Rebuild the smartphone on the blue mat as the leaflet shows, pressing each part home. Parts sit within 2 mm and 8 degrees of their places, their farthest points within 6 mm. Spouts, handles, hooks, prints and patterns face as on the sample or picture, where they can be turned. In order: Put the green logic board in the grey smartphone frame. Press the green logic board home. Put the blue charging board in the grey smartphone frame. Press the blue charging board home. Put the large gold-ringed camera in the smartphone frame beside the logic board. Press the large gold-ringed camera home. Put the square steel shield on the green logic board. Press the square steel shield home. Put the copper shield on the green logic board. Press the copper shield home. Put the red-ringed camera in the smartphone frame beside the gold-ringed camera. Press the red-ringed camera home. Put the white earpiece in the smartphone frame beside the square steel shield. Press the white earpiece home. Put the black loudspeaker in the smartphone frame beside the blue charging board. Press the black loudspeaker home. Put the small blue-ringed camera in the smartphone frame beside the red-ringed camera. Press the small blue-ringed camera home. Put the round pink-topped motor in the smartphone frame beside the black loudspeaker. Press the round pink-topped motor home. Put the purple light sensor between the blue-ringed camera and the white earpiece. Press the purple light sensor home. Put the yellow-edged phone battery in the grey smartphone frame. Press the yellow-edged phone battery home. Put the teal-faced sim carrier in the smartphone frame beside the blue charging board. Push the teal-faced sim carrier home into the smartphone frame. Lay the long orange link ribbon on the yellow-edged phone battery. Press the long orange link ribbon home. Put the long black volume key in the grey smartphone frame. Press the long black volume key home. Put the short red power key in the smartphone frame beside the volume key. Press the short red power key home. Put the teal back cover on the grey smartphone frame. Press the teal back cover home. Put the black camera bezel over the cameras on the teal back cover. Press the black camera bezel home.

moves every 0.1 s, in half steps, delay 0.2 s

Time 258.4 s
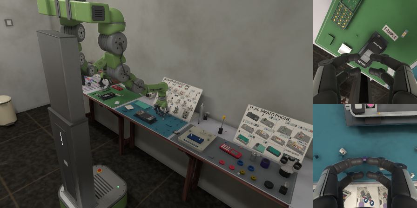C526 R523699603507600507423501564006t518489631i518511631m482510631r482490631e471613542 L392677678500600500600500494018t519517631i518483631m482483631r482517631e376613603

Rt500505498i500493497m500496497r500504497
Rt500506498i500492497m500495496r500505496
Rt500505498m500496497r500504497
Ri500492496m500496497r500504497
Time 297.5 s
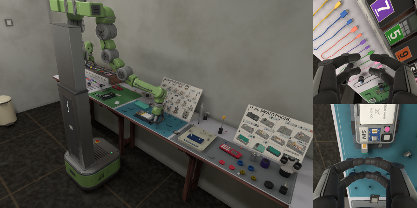C526 R512695563497600502564500577000t519493629i518506630m482506631r482494631e448612596 L327666779500600500597500525018t519517631i518483631m482483631r482517631e334611703

hold
hold
hold
R499500497
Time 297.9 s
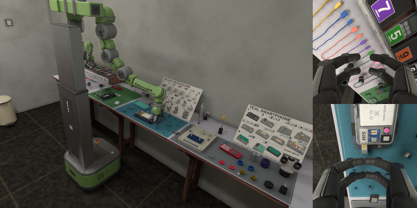C526 R512695563498600502564500577000t519493629i518506630m482506631r482494631e448612596 L327666779500600500597500525018t519517631i518483631m482483631r482517631e334611703

hold
hold
Rr500502498
hold
hold
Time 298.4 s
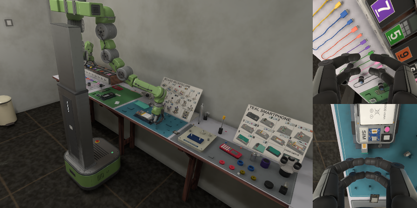C526 R512695563498600502564500577000t519493629i518506630m482506631r482494631e448612596 L327666779500600500597500525018t519517631i518483631m482483631r482517631e334611703

R501502498
R501506498
R498508499
R495508502
R494504503
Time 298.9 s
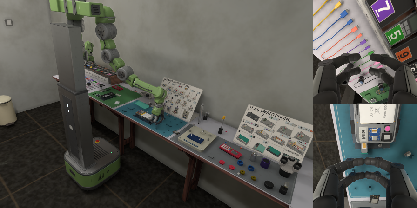C526 R512696563498600502564500577000t519493629i518506630m482506630r482493630e448612596 L327666779500600500597500525018t519517631i518483631m482483631r482517631e334611703

R491502504
R490500506
R487498507
R489498508500502500500
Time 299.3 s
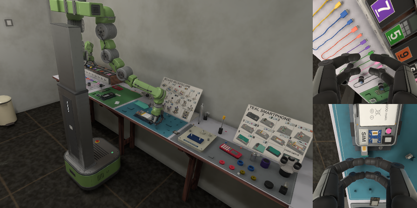C526 R511697563498600502564500577000t519493629i518506630m482506630r482493630e447613596 L327666779500600500597500525018t519517631i518483631m482483631r482517631e334611703

R487500507500504500500t500503499i500495497m500495497r500506497
R485502510500506500500t500505497i500491494m500491494r500510494
R485500510501506498500t500506497i500490494m500489494r500511494
Rt500506496i500490493m500488493r500512493
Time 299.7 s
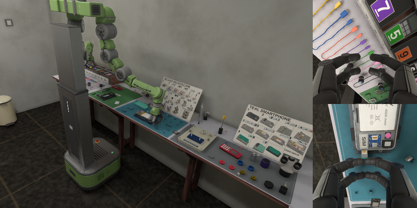C526 R510697564498600501565500576000t519493629i518506630m482506630r482494630e445614598 L327666779500600500597500525018t519517631i518483631m482483631r482517631e334611703

hold
hold
Ri500490494
Rm500487493r500513493
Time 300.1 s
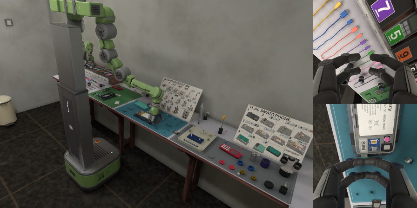C526 R509697566499600502567500574000t519494629i518505629m482506630r482494630e443615599 L327666779500600500597500525018t519517631i518483631m482483631r482517631e334611703

R494498503500504500500
R490498506
R486500509m500487492r500513492
R486500509
R488500510
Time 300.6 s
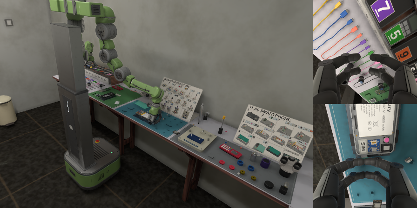C526 R508697566499600502568500573000t519493629i518505629m482506631r482494631e443615599 L327666779500600500597500525018t519517631i518483631m482483631r482517631e334611703

R488498510
R489500508502502501500
hold
hold
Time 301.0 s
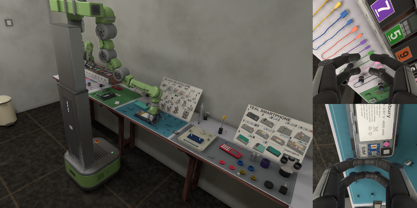C526 R507697567499600501568500573000t518494629i518505629m482506631r482495631e441616600 L327666779500600500597500525018t519517631i518483631m482483631r482517631e334611703

hold
R489500508
hold
R497500501
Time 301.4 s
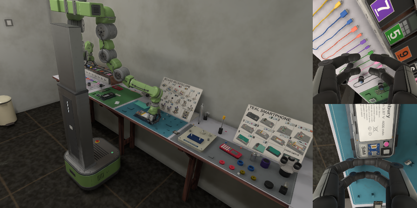C526 R507697567498600502569500573000t518494629i518505629m482506631r482495631e441616600 L327666779500600500597500525018t519517631i518483631m482483631r482517631e334611703

R506498494500498500500
R512492490500496500500
R513488489500494500500t500505497i500492495m500488493r500512493
Rt500506497i500490494m500487492r500513492
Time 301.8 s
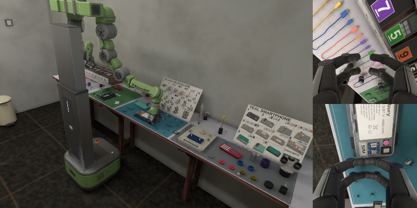C526 R508697566498600502568500573000t518494629i518505629m482506631r482495631e442615600 L327666779500600500597500525018t519517631i518483631m482483631r482517631e334611703

hold
hold
Rt500507496
R498494499t500506496
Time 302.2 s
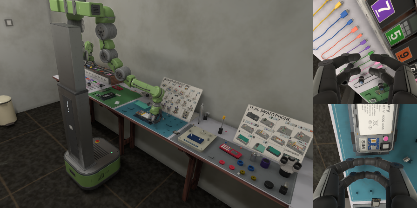C526 R509696565498600502566500575000t519494629i518505630m482506631r482495631e444614598 L327666779500600500597500525018t519517631i518483631m482483631r482517631e334611703

R497478505t500503497i500494495m500492494r500508494
R498460517500498500500t500496500i500504499m500502498r500498498
R496444546t500491502i500510501m500509500r500490500
R495438577500496500500t500491502i500511502m500510501r500489501
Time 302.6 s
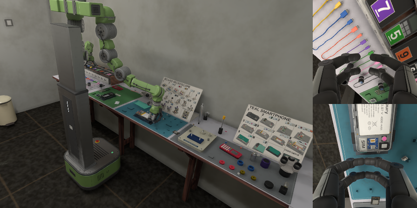C526 R509693566498600502566500575000t518494629i518505629m482506631r482494631e444614599 L327666779500600500597500525018t519517631i518483631m482483631r482517631e334611703

R494444605500494500500i500508502m500508501r500492501
R493454623500494500500
R491460631500494500500i500501500
R490462633500492500500
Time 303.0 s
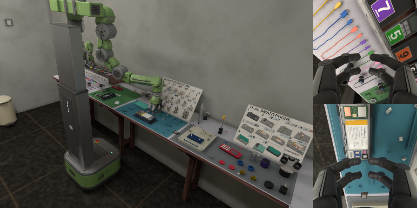C526 R508682583498600501564500577015t518484631i518515631m482515631r482485631e437614605 L327666779500600500597500525018t519517631i518483631m482483631r482517631e334611703

R490464630502490501500t500501500i500499500m500499500r500501500
R490466630502490501500
R487468631503492499500
R484472632503492499500
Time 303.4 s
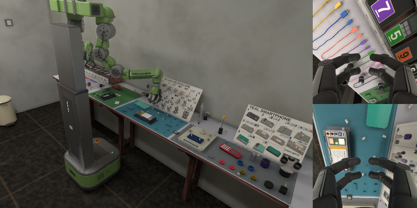C526 R506674610499600500559501581015t518484631i518515631m482515631r482485631e431614613 L327666779500600500597500525018t519517631i518483631m482483631r482517631e334611703

R477480633502490501500
R470488633502488501500e497494523
R460500631502490501500e492496523
R452508629503490499500
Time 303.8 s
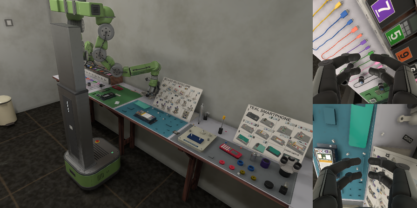C526 R503669637499600500554501584014t519485631i518515631m482515631r482485631e429614618 L326666779500600500597500525018t519517631i518483631m482483631r482517631e334611703

R448518624503490499500
R444524622503490499500
R439530619502490501500
R435534615502490501500
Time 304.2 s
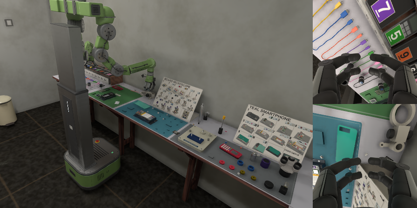C526 R493671663500600500548500588014t519485631i518515631m482515631r482485631e427614623 L326666779500600500597500525018t519517631i518483631m482483631r482517631e334611703

R431536613502490501500
R428536614503490499500
R427536611501492498500
R424536609503492499500
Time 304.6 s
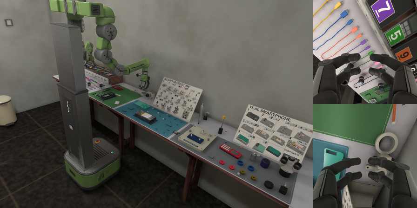C526 R480678687499600499541501591014t519485631i518515631m482515631r482485631e427616629 L326666779500600500597500525018t519517631i518483631m482483631r482517631e334611703

R421536603502492501500
R418536599502494501500
R425536585503496499500
R436536573503496499500
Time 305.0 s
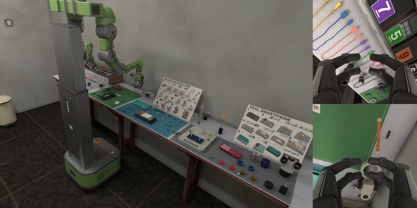C526 R464685708500600499536501593014t519485631i518515631m482515631r482485631e427617640 L326666779500600500597500525018t519517631i518483631m482483631r482517631e334611703

R453534550
R470532531504498502500
R486524513
R496516503
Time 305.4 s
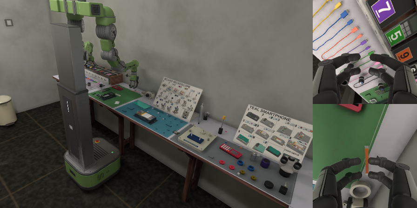C526 R452693722501600499534501594014t519485631i518515631m482515631r482485631e426615651 L326666779500600500597500525018t519517631i518483631m482483631r482517631e334611703

R501508498
R500506496
hold
R501500498
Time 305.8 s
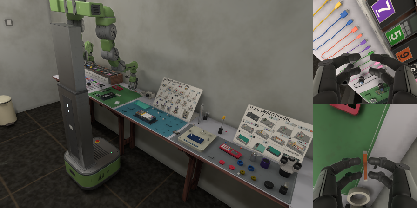C526 R451696723500600500534500594014t519485631i518515631m482515631r482485631e426615652 L326666779500600500597500525018t519517631i518483631m482483631r482517631e334611703

hold
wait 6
R499506497
R499516497
R499522497
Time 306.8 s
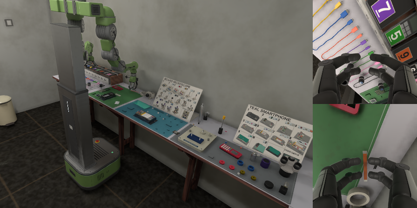C526 R451696723500600500534500594014t519485631i518515631m482515631r482485631e426615652 L326666779500600500597500525018t519517631i518483631m482483631r482517631e334611703

R501522498
R501518498
R501512498500500500500
hold
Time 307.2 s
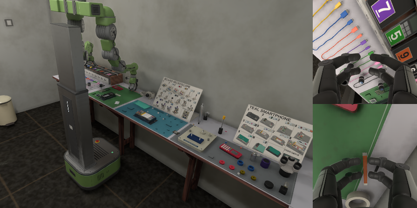C526 R451700723500600500534500594014t519485631i518515631m482515631r482485631e426615654 L326666779500600500597500525018t519517631i518483631m482483631r482517631e334611703

R500502496
hold
hold
Rt500505500i500495500m500495500r500505500
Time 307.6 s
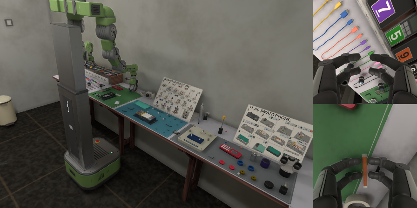C526 R451702724500600500534500594013t518485631i518515631m482515631r482485630e427615654 L326666779500600500597500525018t519517631i518483631m482483631r482517631e334611703

R499500497
Ri500495500m500495500r500505500
Rt500504500i500495500m500495500r500505500
R499500497i500495500m500498500r500501500
Rt500499499i500499499m500498499
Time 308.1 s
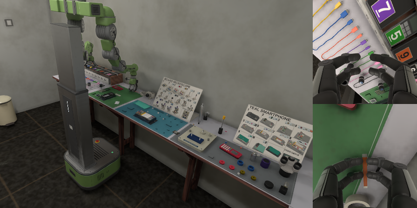C526 R451702723500600500534500594005t519490630i518510631m482511631r482490630e427615654 L326666779500600500597500525018t519517631i518483631m482483631r482517631e334611703

Rt500501498i500495497m500495497r500505497
Rt500503497i500493495m500492495r500508495
Rt500505497i500492495m500491495r500509495
hold
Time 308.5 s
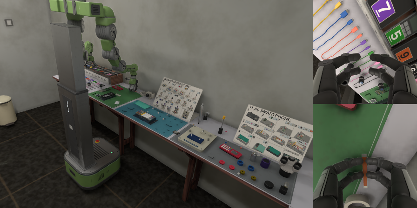C526 R451702724500600500534500594004t519490630i518510631m482510631r482489631e427615654 L326666779500600500597500525018t519517631i518483631m482483631r482517631e334611703

hold
R500494496t500504498i500493496m500492495
R500486496t500503498m500493495r500508496
R501476498i500494496m500493496r500507496
R502468496
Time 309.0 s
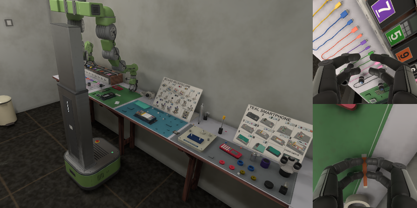C526 R451702723500600500534500594004t519490630i518510631m482510631r482489631e427615654 L326666779500600500597500525018t519517631i518483631m482483631r482517631e334611703

R504452493500502500500t500502498m500494496
R510432485i500495497
R523408469500504500500
R535396451500506500500
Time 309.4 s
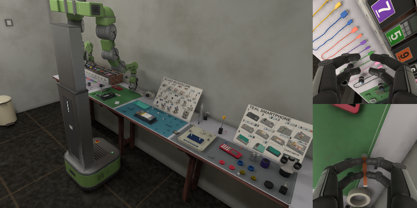C526 R452696723500600500534500594004t519490630i518510631m482510631r482489631e426615652 L326666779500600500597500525018t519517631i518483631m482483631r482517631e334611703

R549400429500508500500e504486454
R561412415497508501500t500502499r500506497
R571428404497508501500
R576442400498510499500
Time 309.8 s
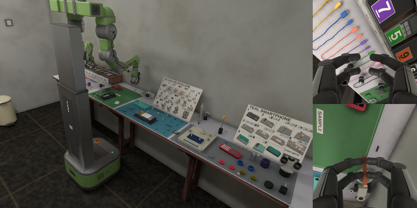C526 R458676714500600501538499593004t519490630i518509630m482510631r482489631e426614643 L326666779500600500597500525018t519517631i518483631m482483631r482517631e334611703

R579456395498510499500m500495497
R581466391497510501500
R584476388497512501500
R585484387498512499500
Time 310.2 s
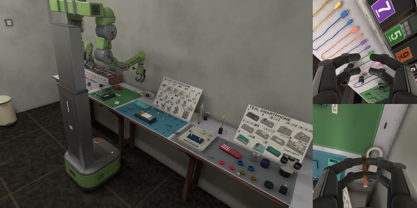C526 R473663694500600501544499590004t519489630i518509630m482510631r482489631e427612633 L326666779500600500597500525018t519517631i518483631m482483631r482517631e334611703

R580494384498510499500
R574502381498510499500
R564514375498512499500
R552522372498512499500
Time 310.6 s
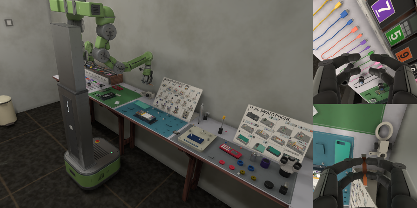C526 R490660672500600501550499586004t519489630i518509630m482510631r482489631e429611626 L326666779500600500597500525018t519517631i518483631m482483631r482517631e334611703

R538534369496510498500e494504472
R526542369496510498500
R510550370498510499500
R501554369498510499500
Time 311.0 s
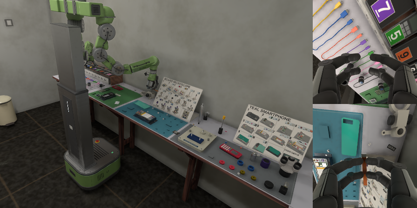C526 R501664647500600501557499582004t519489630i518509630m482510631r482489631e429612621 L326666779500600500597500525018t519517631i518483631m482483631r482517631e334611703

R490554370498508499500
R477552372498508499500i500496498r500507496
R460546375498506499500
R448540380498506499500
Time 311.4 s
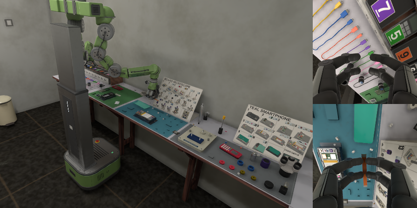C526 R502674621500600501562499578004t519489630i518509630m482510631r482489631e426615615 L326666779500600500597500525018t519517631i518483631m482483631r482517631e334611703

R444540396
R449540416
R464542445
R478540468
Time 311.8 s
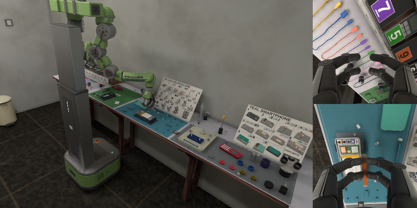C526 R494683597500600501565499576004t519490630i518509630m482510631r482489631e418617613 L326666779500600500597500525018t519517631i518483631m482483631r482517631e334611703

R490532485
R498518495
R499510497
hold
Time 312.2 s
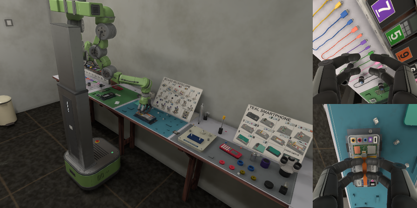C526 R488690589500600500565499576004t519490630i518509630m482510631r482489631e416619614 L326666779500600500597500525018t519517631i518483631m482483631r482517631e334611703

R498502499
R500502500
hold
hold
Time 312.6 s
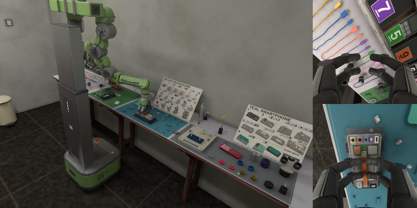C526 R488692589500600500565500576004t519490630i518509630m482510631r482489631e416619614 L326666779500600500597500525018t519517631i518483631m482483631r482517631e334611703

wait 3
R496500498
hold
R498500499
hold
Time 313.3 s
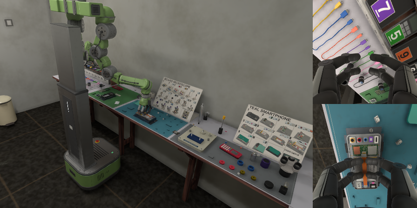C526 R488692589500600500565500576004t519490630i518509630m482510631r482489631e416619614 L326666779500600500597500525018t519517631i518483631m482483631r482517631e334611703

hold
R497502501
R496504503
R497508501
R500508500i500496499r500508495
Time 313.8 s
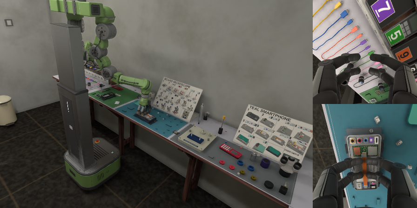C526 R488692590500600500565500576004t519490630i518509630m482510631r482489631e416619614 L326666779500600500597500525018t519517631i518483631m482483631r482517631e334611703

R501506498
hold
R498500499
hold
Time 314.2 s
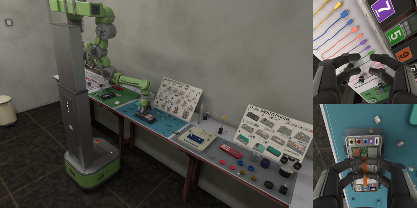C526 R488694590500600500565500576004t519490630i518509631m482510631r482489631e416619614 L326666779500600500597500525018t519517631i518483631m482483631r482517631e334611703

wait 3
Rt500501499i500498499m500497499r500504498
R498502499t500501500i500499500m500499500r500501500
Rt500499500i500501500m500501500r500499500
R498498499t500498500i500502500m500502500r500498500
R498496499t500497500i500503500m500503500r500497500
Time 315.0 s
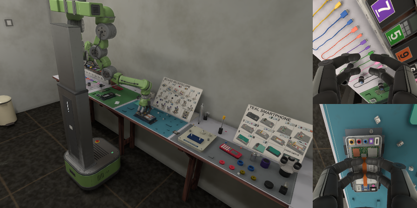C526 R488694590500600500565500576004t519490631i518509631m482510631r482489631e416619614 L326666779500600500597500525018t519517631i518483631m482483631r482517631e334611703

R501494498t500497500i500505500m500504500r500497500
R501496498
Ri500502500
hold
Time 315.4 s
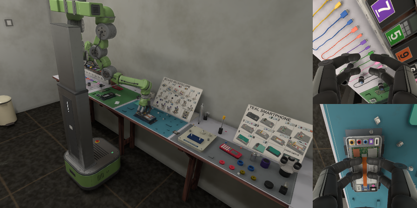C526 R488694590500600500565500576009t519487631i518512631m482512631r482487631e415619614 L326666779500600500597500525018t519517631i518483631m482483631r482517631e334611703

hold
R507494490t500503500i500497500m500497500r500503500
R516492483500498500500t500506500i500495500m500495500r500505500
R519498481i500495500m500495500r500505500
R516506483t500504500i500495500m500495500r500505500
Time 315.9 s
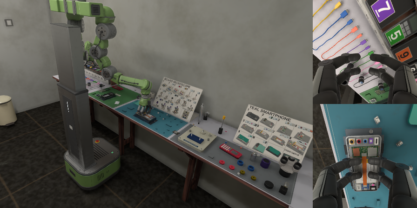C526 R488693590500600500565500576011t519486631i518514631m482514631r482486631e416619614 L326666779500600500597500525018t519517631i518483631m482483631r482517631e334611703

R508510489t500503500i500495500m500495500r500505500
R504508493t500503500i500495500m500495500r500505500
R498512499t500501500i500498500m500498500r500502500
R496518500t500502498i500495497m500495497r500505497
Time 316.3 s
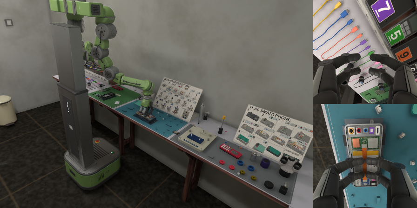C526 R492694587500600500565500576000t519492631i518508631m482508631r482492631e420619612 L327666779500600500597500525018t519517631i518483631m482483631r482517631e334611703

R495530502t500505496i500491494m500491494r500510494
R493536501t500508495i500487492m500487492r500514492
R493536501501498503500r500512494
Ri500488495
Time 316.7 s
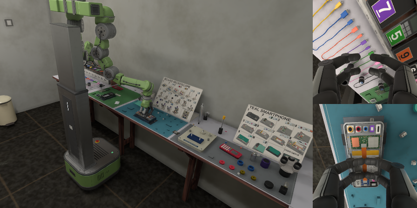C526 R492695586501600499565499576000t519494629i518506629m482506629r482494629e421619612 L326666779500600500597500525018t519517631i518483631m482483631r482517631e334611703

hold
hold
R492496502t500506498m500489495
R495460509501498503500t500501500i500495498m500495498r500504498
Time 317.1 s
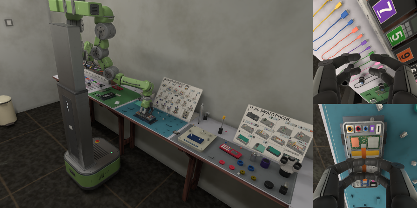C526 R492695586502600499564499577000t519494628i518506628m482506628r482495628e421619612 L326666779500600500597500525018t519517631i518483631m482483631r482517631e334611703

R513430534500492500500t500490502i500508500m500508500r500492500e492478507
R527420564500484500500t500484502i500517501m500516501r500483501
R532428589500478500500t500484503i500517502m500517502r500484502
R537436601499474497500m500512502
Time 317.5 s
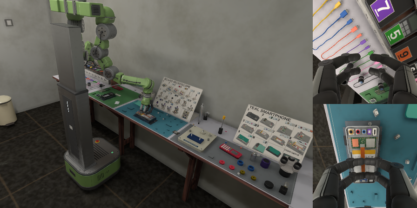C526 R493688589501600500563500578000t519492629i518506629m482506629r482493629e419618613 L327666779499600500597501525018t519517631i518483631m482483631r482517631e334611703

R539444609499470497500t500497500m500506500
R537452613501466498500i500502500r500498500
R528462617503464499500t500500499
R518468620501462498500t500500499
